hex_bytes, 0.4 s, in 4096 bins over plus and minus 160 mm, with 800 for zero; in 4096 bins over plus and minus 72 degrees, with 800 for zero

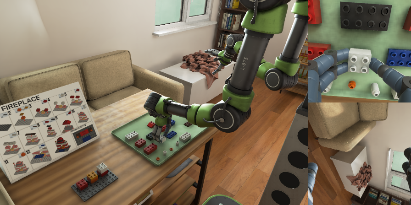R 382 482 1390, -45 50 74, -34 -86 38, 126, tips 0 -75 146, 12 74 147, -12 74 147. L 69 714 904, 0 100 0, 67 0 74, 25, tips 0 21 144, 12 -22 146, -12 -22 146. Base. Camera 751, 2 50 87, 100 -4 0

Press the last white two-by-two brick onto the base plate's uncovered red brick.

800800800800800800000800800800800800800800800800802800769800800800E98800800800800800800800800800800800800
